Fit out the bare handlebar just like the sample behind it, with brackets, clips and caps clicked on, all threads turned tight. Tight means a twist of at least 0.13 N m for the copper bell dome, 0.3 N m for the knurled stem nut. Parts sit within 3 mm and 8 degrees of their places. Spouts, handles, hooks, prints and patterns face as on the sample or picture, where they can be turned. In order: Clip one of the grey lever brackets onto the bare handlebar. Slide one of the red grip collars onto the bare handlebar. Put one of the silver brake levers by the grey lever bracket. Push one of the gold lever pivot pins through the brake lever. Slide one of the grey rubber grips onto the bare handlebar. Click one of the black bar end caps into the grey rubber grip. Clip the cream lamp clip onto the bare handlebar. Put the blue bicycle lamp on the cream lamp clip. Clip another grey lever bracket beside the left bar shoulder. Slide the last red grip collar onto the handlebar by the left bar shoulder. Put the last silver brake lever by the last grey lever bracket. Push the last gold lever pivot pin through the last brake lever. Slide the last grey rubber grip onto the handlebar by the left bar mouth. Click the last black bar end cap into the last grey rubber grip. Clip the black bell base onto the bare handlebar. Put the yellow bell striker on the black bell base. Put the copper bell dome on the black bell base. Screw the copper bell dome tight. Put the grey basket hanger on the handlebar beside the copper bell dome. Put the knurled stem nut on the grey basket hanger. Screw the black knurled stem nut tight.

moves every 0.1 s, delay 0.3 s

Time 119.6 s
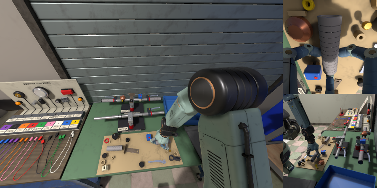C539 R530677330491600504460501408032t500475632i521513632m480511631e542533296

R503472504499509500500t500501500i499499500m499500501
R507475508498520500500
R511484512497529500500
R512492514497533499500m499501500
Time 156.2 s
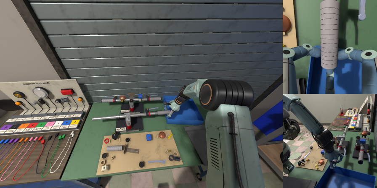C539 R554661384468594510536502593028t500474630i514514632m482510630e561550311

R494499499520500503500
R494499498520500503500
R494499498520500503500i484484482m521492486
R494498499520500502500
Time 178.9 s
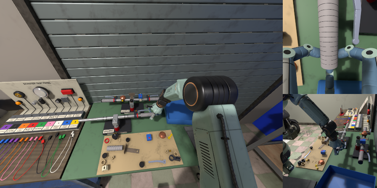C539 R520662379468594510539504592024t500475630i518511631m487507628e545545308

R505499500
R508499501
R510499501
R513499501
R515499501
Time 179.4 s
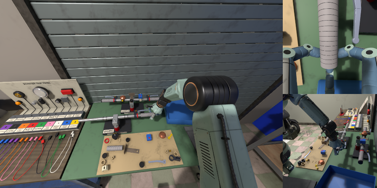C539 R520662379468594510539504592024t500475630i518510631m488507628e545545308

R516499501t500513493m514493489
R516498501i480490485m512493490
R517498501t500513492
R518498501
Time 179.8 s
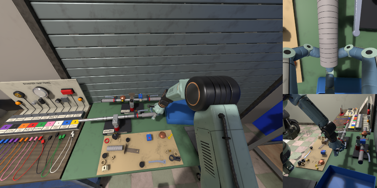C539 R524662379468594510540504592021t500475630i518510631m491505627e547545308

R518498501
R513498500
R509498500t500511493i481489484m511494489
Rt500510494i481490485m509495491
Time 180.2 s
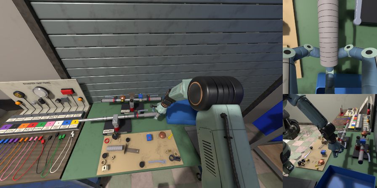C539 R529662379468594510539504592020t500476630i518510631m492504627e550545308

Rm509496491
hold
R505496501
Rt500509495i485492489m508497493
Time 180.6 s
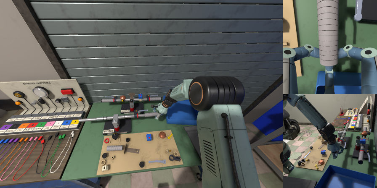C539 R531663379469594510539503592016t500477630i517509630m494502626e550545308

R504496501t500503498i494497496m503499497
R502496501t500499500i501500500m499500500
Rt500497500i502501500m498501500
Rt500496500i503502500m496502500
Rt500491502i509506501m482511503
R501499500500500501500t500492503i510507501m483511505
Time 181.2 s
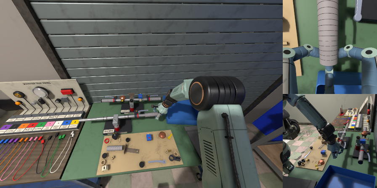C539 R531662379469594510539503592019t500475631i518509631m493502627e550545308

R502498500499499507500t500495502i506504501
R503497500498498514500t500502500m493505503
R503496501498498517500
R501497501498498518500i499500500
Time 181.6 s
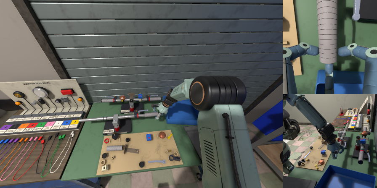C539 R531662380468594510539503592040t500467633i525514632m480510630e550545308

R499498500498498519500
R498498500498498519500
R498499500498497519500
R498500500498497518500
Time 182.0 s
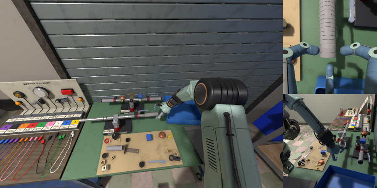C539 R531660380447585506534515593046t500468633i527516632m474515632e557549311

R498500500498498518500
R499500500498498518500
R498500499498498518500
R498500500497498518500
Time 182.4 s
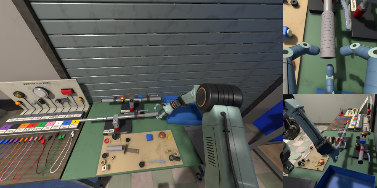C539 R530659379426567501525526593046t500468633i527516632m474515632e563558316

R497501500497497518500
R496501500498497519500
R496501500498498519500
R496502500498498517500
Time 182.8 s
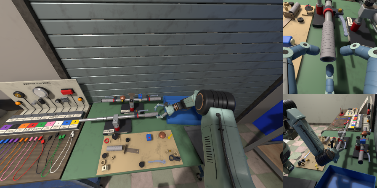C539 R529658379411545497514534593046t500468633i527516632m473515632e568569321

R497502499499499511500
hold
R499500500500500501500
hold
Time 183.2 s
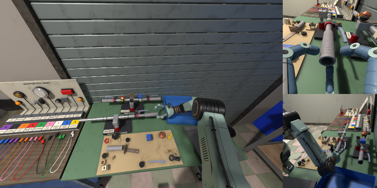C539 R527658379402520492500539592046t500468633i527516632m473515632e571584325

hold
R498500498500501501500t500504499i496498500m504498500
R497501496500502502500
Rt500503500i496497500m504498500
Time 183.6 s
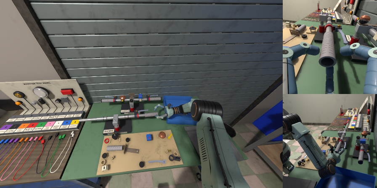C539 R526658379402516491498540592046t500468633i527516632m473515632e571586326

Rt500506500i496497500m504498500
Ri496497500m504498500
Ri496498500m504498500
Rt500498500i496498500m504498500
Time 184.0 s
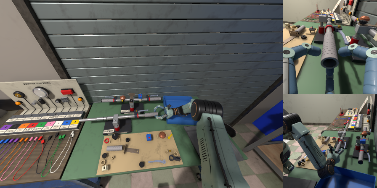C539 R525658378401514493499540592038t500472632i523514632m477513632e571586325

Ri501500500m504498500
R499500500i501500500m504498500
Rm504497500
Rm502499500
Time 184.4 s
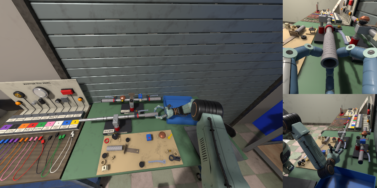C539 R525658378401514493499540592030t500475633i520512633m481511632e571586325

Rt500507497i492495495m507496495
Rt500513494i484491490m514492489
Rt500517491i479488485m520488483
R500500500496500500500t500512494i484491490m515491489
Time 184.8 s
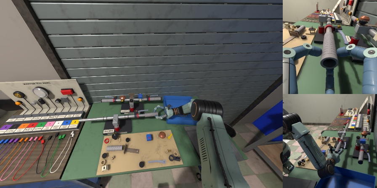C539 R525658378401514493499540592030t500473633i521512633m484509633e571586325

R499500499478503498500t500515492i481488486m518489485
R497500499460506496500t500517490i478487483m519487483
R496499499451507496500t500519488i474487479m520485480
R495498499448507496500i472488478m518483481
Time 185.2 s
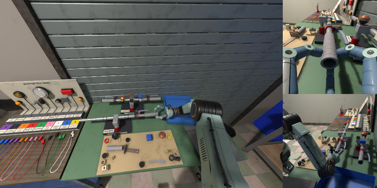C539 R525658378401514492499545589026t500476632i520511632m487510632e571586325

R494498500446508495500
R494498500448508495500i471488478m517482482
R494498500447508495500
R493499500447508495500i470489477m516481483
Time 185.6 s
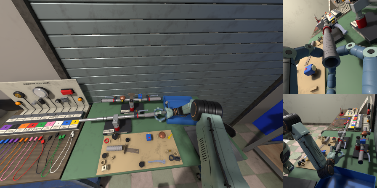C539 R524658377401513492509592538027t500476631i523510633m489512631e571586326

R493499500448508495500
R494500500451507495500
R494501500468505496500i470489476m515481485
R495502500487502497500
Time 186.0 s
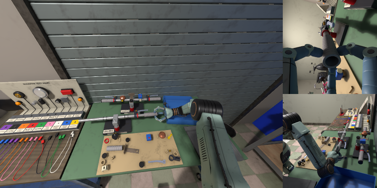C539 R524657376401512492514592462027t500476632i523510633m490512630e570585325

R496502499m514481486
R496502499
R496502499503500499500
R495503499521498500500i471491477m513482488
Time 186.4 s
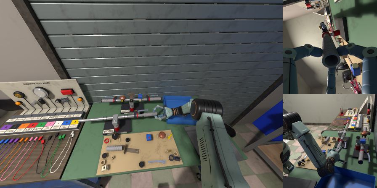C539 R523657377401513493514571431027t500476632i522510633m489511629e570584325

R495504500541495502500
R494503499551493503500t500518488i475489478
R494502499554493503500i480487480m520488487
R494502499554493502500i483484481m523490485
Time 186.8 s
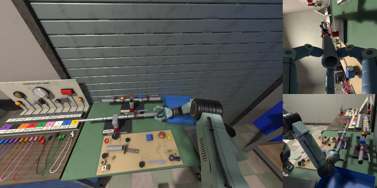C539 R523658376401513493515585449026t500476632i517513633m484508630e570584325

R494503500555493502500i486482482m526493483
R493503502555493503500t500517490i488479483m526497485
R494503502554493503500i489477483m525500486
R494502502554493503500
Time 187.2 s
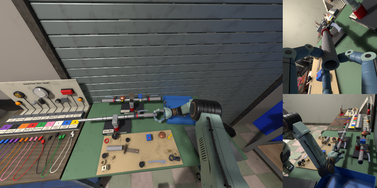C539 R522658377401513492511596526027t500477631i509519630m480499631e569585326

R494502503554493503500i490475483m526502486
R493501503556492504500
R493501502556492504500i491474484m526504486
R493500501556492504500t500517489i491473484m526505486
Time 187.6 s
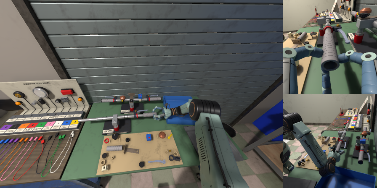C539 R521659378401514493500549587026t500477631i509519630m481499631e569585326

R493499501555493503500i492472485m526506486
R493498501556493503500i493470485m525509487
R493496500557492504500i496468486m523513489
R493495500556491504500i499466487m522516491
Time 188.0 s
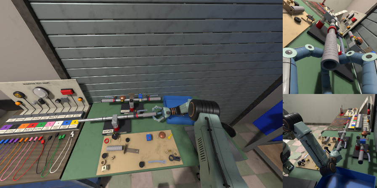C539 R520659378401514493489471595024t500478631i508520628m484496630e568586326

R494493499552492503500t499519489i497466488m523516492
R496493499534496502500t499519489i499467491m521518494
Rt500517492i494482496m518502489
hold
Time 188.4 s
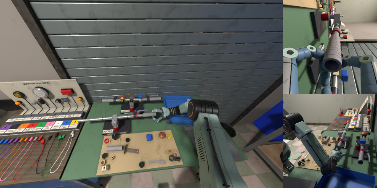C540 R518659379401514493484412544016t500482629i500517622m491491625e567586326

R496496499t500518489m518502486
R496497499501500501500t500514492i495489495m513499489
R497497498t500505497i499496498m505501496
R498497497t500499500i501500500m499501500
R499497496t500497500i504501500m497502500
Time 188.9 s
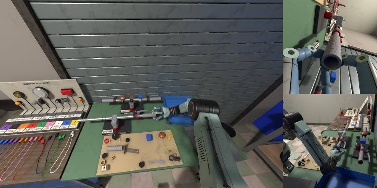C539 R518658379401515493484405525013t500482632i498514624m492491628e567585326

R500498496500500500500t500495500i505502501m496503501
R501498496t500485502i521509505m478516503
R502499496t500484503i528507507m477523503
R502500497t500489502i532503507m484518503
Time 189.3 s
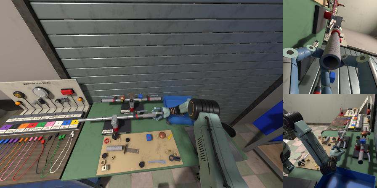C539 R519658378401514493485404525017t500479632i498515624m491491628e567584326

R502501498t500501500i515498504m496511502
R502500499t500505499i504496502m502505501
Rt500505499i497496501
hold
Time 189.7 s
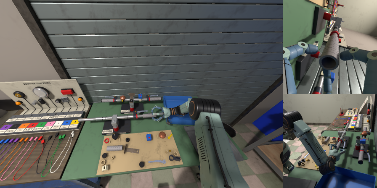C539 R519657377401514493485404525050t500463634i523520630m471511631e568583326

Rt500501499
hold
hold
R502500498500501504500t500510500i490494500m510495501
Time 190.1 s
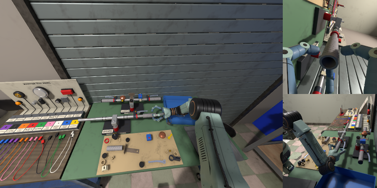C539 R520657377401514493485404525047t500469633i527516633m472515632e568583325

R503500497500502507500
R503501498500502505500i494496500m510495500
Rt500499500i500500499
Rt500501498i495497497m502498498
Rt500505496i491494494m505497495
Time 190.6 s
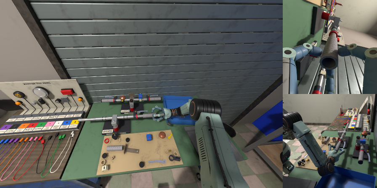C539 R520657376401509495490404525033t500476633i521512633m479513633e569585326

hold
hold
Rt500505497i491493494m505497497
Rt500506497i490493493m506497496
Ri489492493m507497496
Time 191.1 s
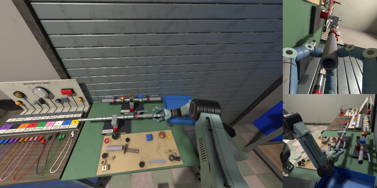C539 R521657376400508495491404525027t500477632i520512633m484509631e569585326

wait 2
R499500499479501499500t500509496i486491491m509495495
R498500497459503498500t500509495i486490490m510495494
R496500497452504498500t500508496i487493492m507495496
R495500498451503498500t500508495i485495491m507492494
R495500498450503497500
R494500498450503497500t500509495i483497491m507489494
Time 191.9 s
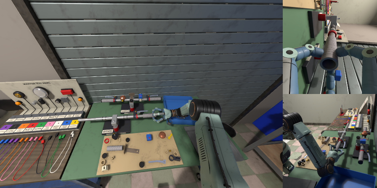C539 R520657375400507495491415552026t500478632i520509632m485512631e569585326

R494499498449504497500
R494499499451503497500
R494499499451503498500t500508496i483498491m507487494
R494500499454504498500
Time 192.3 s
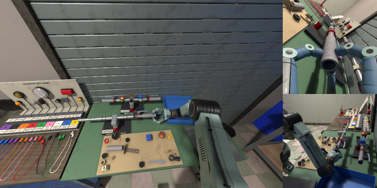C539 R519658375400507495493471596027t500478631i521507632m485513630e568585326

R494499499470503498500
R495499500488501499500i483498491m507486494
hold
hold
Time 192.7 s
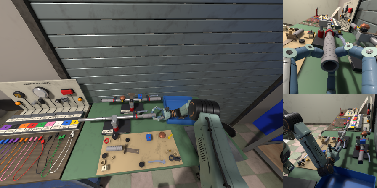C539 R519658375400507495498540591027t500478631i520508632m485513631e568585326

R494500499479502499500t500509496i483498490m508485492
R493500499459503498500i482498490m509485492
R492500499452503497500
R492500499450503497500m509485492
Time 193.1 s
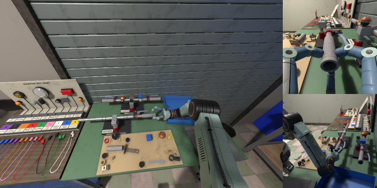C539 R519658375400507495499549587026t500478630i519509632m484513631e568585326

R492500499450504497500
R492500499450504497500
R491500499450504497500
R491500499451504497500
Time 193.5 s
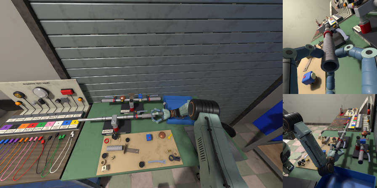C539 R518658375400507494504592539026t500478630i518510632m483512631e567585326

R492500499450504497500
R492499499453503497500
R492499499470502498500
hold
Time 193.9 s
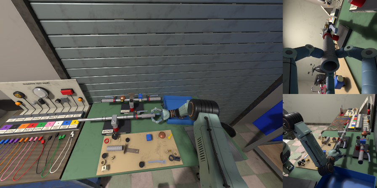C539 R517658375400506495508594468026t500478630i517510632m482511630e567585326

hold
Ri483498490m509486493
R494500500503500499500
R493500500520499500500
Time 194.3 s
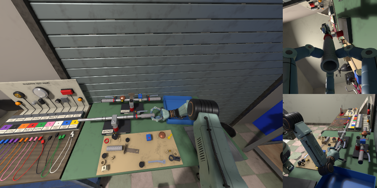C539 R516658375400506495508571430026t500478630i517510631m482511630e566585326

R492499500539498502500
R491499499549497503500
R491499498552497502500i488493491m514490494
R491499498552497502500i491490493m517493493
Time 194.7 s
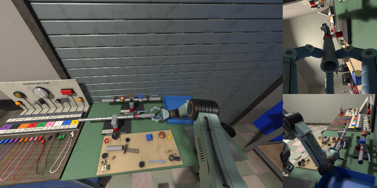C539 R516658375400507495508579440026t500478630i516512631m480509630e566585326

R490499499552496502500i493487493m517498494
R490499500552496503500t500510496i495484494m517501495
R491499500554496503500i497482495m516504496
R491499501553497503500i500479496m516508498
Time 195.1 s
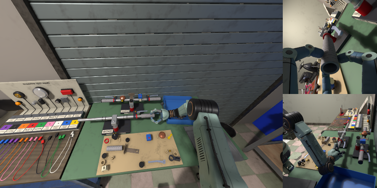C539 R515658375400507495506599509028t500478631i509519629m477501629e566585326

R491499501553497503500t500509495i501477496m516509497
R491499501553497503500i503476496m516510497
R491498501554496503500t500508495i504475496m516512496
R491498500554496502500m516513497
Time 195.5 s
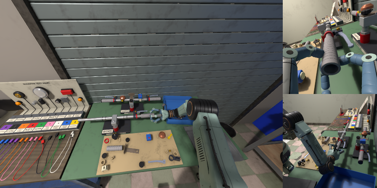C539 R514658374400507495500566576027t500479631i506521627m480497628e565584326

R491498499554496502500t499507496i504476497m516514497
R492497499553496503500t499508495
R492497498553496503500i504477498m516511495
R492498497553496502500m515507494
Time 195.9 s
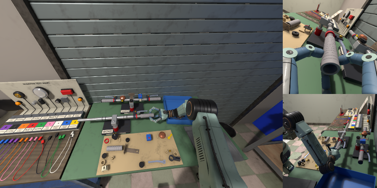C539 R513658375400507495495495600026t500478631i507520627m480499629e565584326

R492499497553496502500m511501494
R492500498554495502500t499513493i504478498m511499494
R492501498550496502500m509496494
R493502498531498501500t499514492m508495494
